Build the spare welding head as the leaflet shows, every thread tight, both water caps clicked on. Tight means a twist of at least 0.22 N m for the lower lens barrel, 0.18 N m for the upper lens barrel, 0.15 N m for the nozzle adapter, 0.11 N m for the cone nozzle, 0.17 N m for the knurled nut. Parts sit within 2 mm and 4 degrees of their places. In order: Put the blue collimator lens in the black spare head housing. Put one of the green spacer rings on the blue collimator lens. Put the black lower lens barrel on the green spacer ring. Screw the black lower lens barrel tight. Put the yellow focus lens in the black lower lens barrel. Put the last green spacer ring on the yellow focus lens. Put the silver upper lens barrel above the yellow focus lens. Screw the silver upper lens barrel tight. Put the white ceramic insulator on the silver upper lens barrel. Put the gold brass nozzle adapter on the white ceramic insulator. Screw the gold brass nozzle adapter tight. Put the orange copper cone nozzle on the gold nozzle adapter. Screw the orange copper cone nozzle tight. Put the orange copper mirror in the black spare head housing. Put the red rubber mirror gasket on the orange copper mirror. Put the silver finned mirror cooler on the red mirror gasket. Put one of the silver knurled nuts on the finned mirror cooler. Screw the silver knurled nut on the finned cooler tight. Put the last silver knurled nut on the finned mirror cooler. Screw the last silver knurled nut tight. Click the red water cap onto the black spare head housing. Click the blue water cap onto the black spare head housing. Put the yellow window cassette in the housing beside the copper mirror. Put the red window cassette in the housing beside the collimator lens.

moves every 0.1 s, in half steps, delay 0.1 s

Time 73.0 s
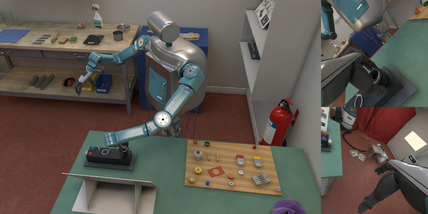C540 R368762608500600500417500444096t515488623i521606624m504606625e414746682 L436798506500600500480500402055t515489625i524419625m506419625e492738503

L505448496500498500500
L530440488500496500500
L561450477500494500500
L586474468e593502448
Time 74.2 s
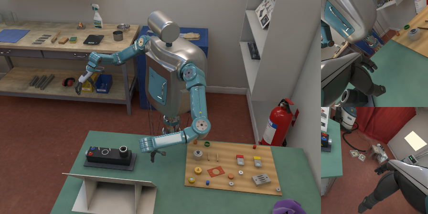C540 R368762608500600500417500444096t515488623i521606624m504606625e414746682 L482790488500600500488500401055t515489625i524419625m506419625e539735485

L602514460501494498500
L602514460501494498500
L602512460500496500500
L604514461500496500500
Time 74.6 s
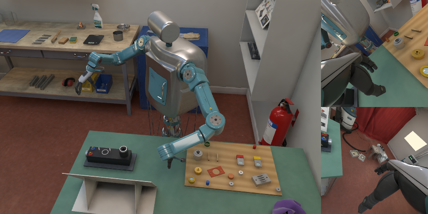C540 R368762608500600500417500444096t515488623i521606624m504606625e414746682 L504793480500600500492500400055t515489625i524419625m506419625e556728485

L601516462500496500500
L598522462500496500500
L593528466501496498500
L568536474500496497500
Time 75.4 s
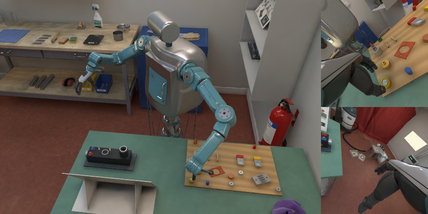C540 R368762608500600500417500444096t515488623i521606624m504606625e414746682 L533803469500600500498500400055t515489625i524419625m506419625e569719487

hold
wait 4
L498520499t500495500i500505500m500505500
L497542498
L496552499t500495500i500505500m500505500
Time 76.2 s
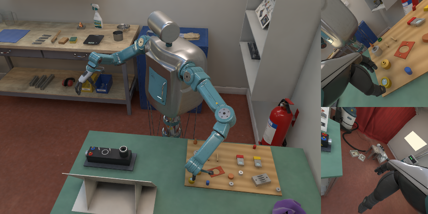C540 R368762608500600500417500444096t515488623i521606624m504606625e414746682 L533804468500600500498500400054t515488625i524419625m506419626e568720487

L496550499t500499500i500501500m500501500
L497538500t500494499i500503499m500503499
L500526500t500498500i500501500m500501500
Lt500495500i500503500m500503500
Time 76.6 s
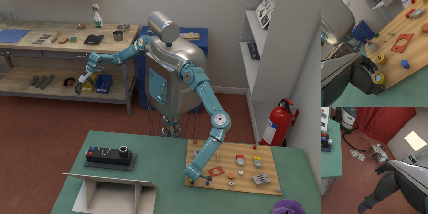C540 R368762608500600500417500444096t515488623i521606624m504606625e414746682 L532814468500600500498500400044t515483625i524424625m506424625e564728488

L500504500t500501500i500500501m500499500
hold
Li500499500m500499500
Lt500497500i500504500m500503500
L498502499t500495500i500506499m500504500
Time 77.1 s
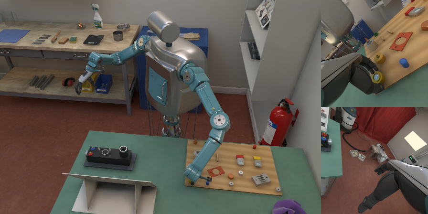C540 R368762608500600500417500444096t515488623i521606624m504606625e414746682 L532816468500600500498500400042t515482624i524425626m506424625e564729488

Li500506500m500505500
L498502499t500496500i500506500m500505500
L500502500t500496500m500504500
L500504500t500501500i500499500m500505500
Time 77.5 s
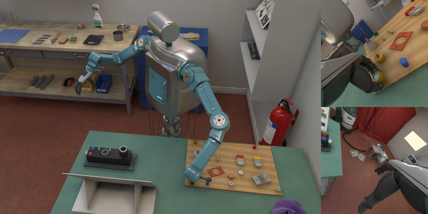C540 R368762608500600500417500444096t515488623i521606624m504606625e414746682 L532816468500600500498500400032t515477624i524431626m506430625e563730488

Lt500497499i499503499m500501499
L500504500t501489497i499507498m500504498
L500500500t501484496i499509498m500505498
L496478502t501485497
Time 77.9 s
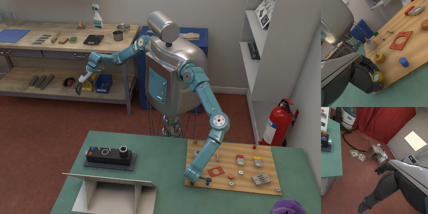C540 R368762608500600500417500444096t515488623i521606624m504606625e414746682 L532817468500600500498500400030t515477624i524432625m506432625e563730488

L485454506
L456442517m500506498
L428444528t501487497
L410454534
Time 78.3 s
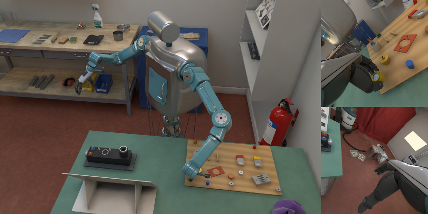C540 R368762608500600500417500444096t515488623i521606624m504606625e414746682 L528809470500600500498500400029t515476624i524432625m506431625e565726487

L405464538t501486497i499509498
L405468538
L403470536
L402470538
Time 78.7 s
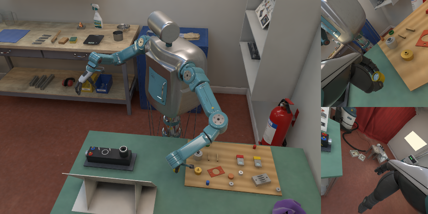C540 R368762608500600500417500444096t515488623i521606624m504606625e414746682 L508801477501600500498500400029t515476624i524433626m506432625e559728486

L402470538
L404470539e434520497
L405470538
L403470536
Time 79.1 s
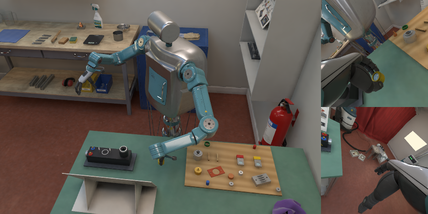C540 R368762608500600500417500444096t515488623i521606624m504606625e414746682 L487794486501600500497500400029t515476624i524433626m506432625e547734486

L405470538
L404470539
L404470539
L402470538
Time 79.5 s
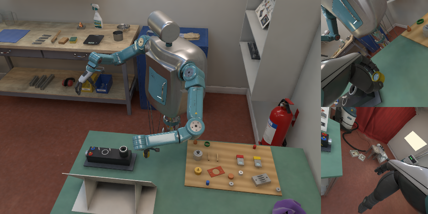C540 R368762608500600500417500444096t515488623i521606624m504606625e414746682 L467788494501600500497500400029t515476624i524433626m506432625e529738487

L403472536
L405478538
L409486536t502484496m500507498
L431504527t503482495i498510497
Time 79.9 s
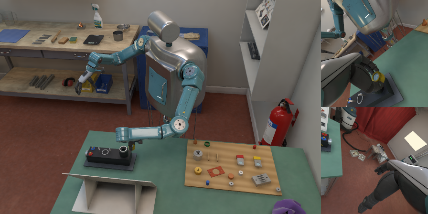C540 R368762608500600500417500444096t515488623i521606624m504606625e414746682 L446782502501600500497500400029t515476624i524433626m506432625e509737492

L459520516t503480495i498511497m500508498
L482518506m500508497
hold
L500500500
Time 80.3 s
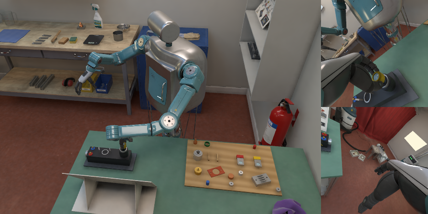C540 R368762608500600500417500444096t515488623i521606624m504606625e414746682 L436784506501600500498500400028t516475624i524433625m506432625e499736497

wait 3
L500500500
hold
hold
L499514502
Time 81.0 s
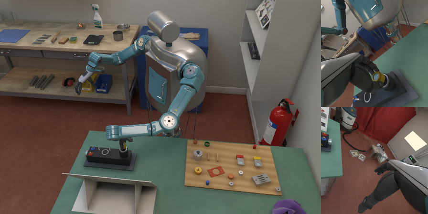C540 R368762608500600500417500444096t515488623i521606624m504606625e414746682 L436784506500600500498500400028t516475624i524433625m506432625e499736497

L495528504501500498500
L496528502
L499518502
L502514501
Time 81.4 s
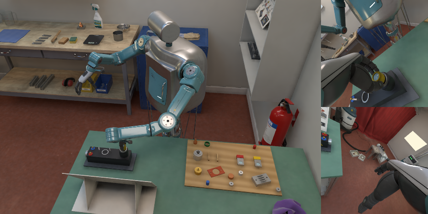C540 R368762608500600500417500444096t515488623i521606624m504606625e414746682 L435789506501600501498501400028t516475624i524433625m506432625e498737498

L500514500
hold
L500504500
L500502500
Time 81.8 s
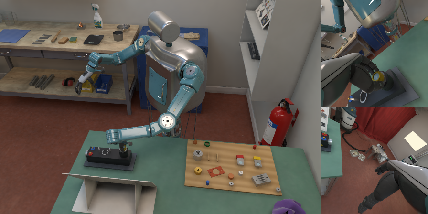C540 R368762608500600500417500444096t515488623i521606624m504606625e414746682 L435791506501600501498501400028t517476624i524433625m506433624e497738499

hold
Lt500485496i499508498m500505499
L500502500500504500500t500495499i500503499m500502499
L500500500500506500500t500501500i500499500m500499500
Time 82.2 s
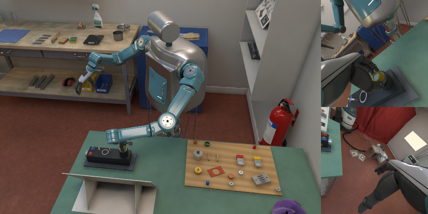C540 R368762608500600500417500444096t515488623i521606624m504606625e414746682 L435791506501600500497500400029t517476624i524433625m506432625e497738499

Lt500501500i500499500m500499500
Lt500502500i500498500m500498500
Lt500502500i500498500m500498500
Lt500504500i500496500m500495500
Lt500503500m500497500
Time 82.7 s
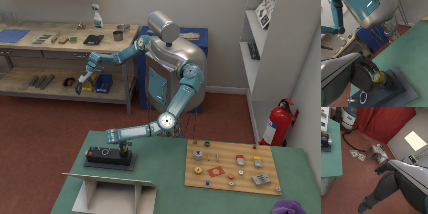C540 R368762608500600500417500444096t515488623i521606624m504606625e414746682 L435791506501600500495500400034t517479624i525430626m507430625e497738499

Lt499502500i499496500
L500496500t499501500i499497500m500498501
L504480501
L516466502
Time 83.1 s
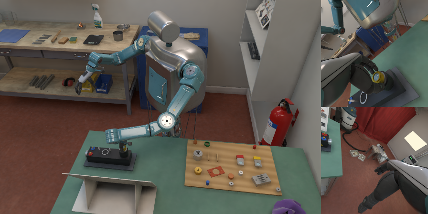C540 R368762608500600500417500444096t515488623i521606624m504606625e414746682 L435790506501600500495500400041t516481624i524425626m507426625e497738499

L551478509m500499500e561508467
L579498519500498500500
L562506515
hold
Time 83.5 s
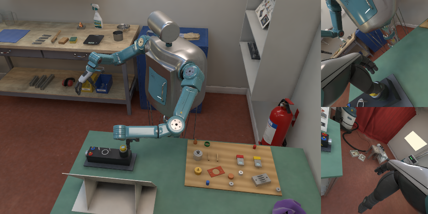C540 R368762608500600500417500444096t515488623i521606624m504606625e414746682 L447787509501600499496499400042t516482624i524425626m507425625e508739493

L502502501
L498502499501500498500
L501500498
hold
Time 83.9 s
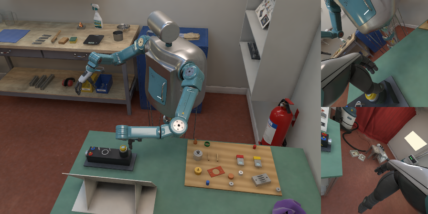C540 R368762608500600500417500444096t515488623i521606624m504606625e414746682 L448787509501600500496500400042t516482624i524425626m507425625e512740493

L499500502e497514510
Le494528521
Le492534527
Le491534528
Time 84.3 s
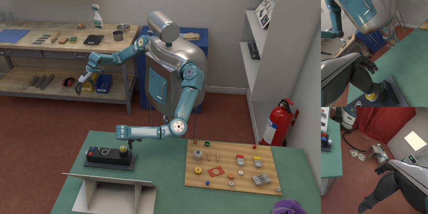C540 R368762608500600500417500444096t515488623i521606624m504606625e414746682 L448787509501600500496500400042t516482624i524425626m507425625e511743495

Le488532531
L500500500e489526527
hold
hold
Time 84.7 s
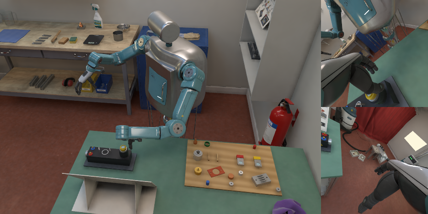C540 R368762608500600500417500444096t515488623i521606624m504606625e414746682 L448787509501600501496501400042t516482624i524425626m507425625e509750501

hold
L528502506500498500500e534502486
L557506514e572502472
L588508520500496500500e604492461
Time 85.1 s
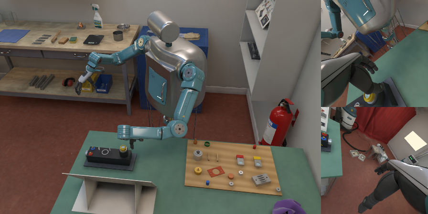C540 R368762608500600500417500444096t515488623i521606624m504606625e414746682 L451788510501600500497500400042t516482624i524425626m507425625e511750500

L604510525500496500500e619488464
L610512528502496501500e624488477
L612512529503494500500
L612510529
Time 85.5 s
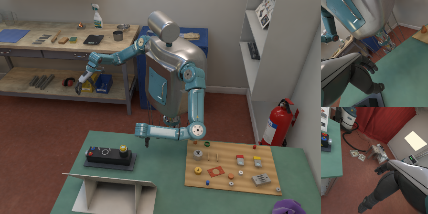C540 R368762608500600500417500444096t515488623i521606624m504606625e414746682 L473790515500600499500499400042t516482624i524425626m507425625e535749493

L613510527501496498500
L612510526501494498500
L610512525503494500500
L609512526502496501500
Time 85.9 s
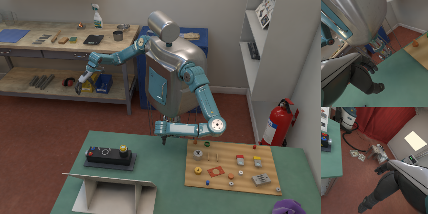C540 R368762608500600500417500444096t515488623i521606624m504606625e414746682 L497792521501600500504500400042t516482624i524425626m507425625e561740493

L610510528500496500500
L608508528501496498500
L605510528503496500500e470318467
L606510527
